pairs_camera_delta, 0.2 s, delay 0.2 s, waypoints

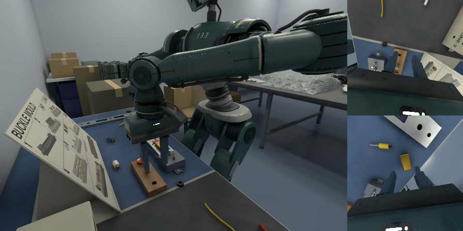R -188 -49 972, 3 93 36, 24 -35 90, 48. L -44 110 434, 3 93 36, -87 20 -45, 37. Base. Camera 1188, -3 -93 -36

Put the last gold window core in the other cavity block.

R: position x=+0 y=+7 z=+4 rotation rx=+0.1 ry=-0.1 rz=-0.1 grip=-1 | L: position x=+0 y=-1 z=+1 rotation rx=-0.3 ry=-0.1 rz=-0.1 | base forward=+0 left=+0 turn_left=+0.0
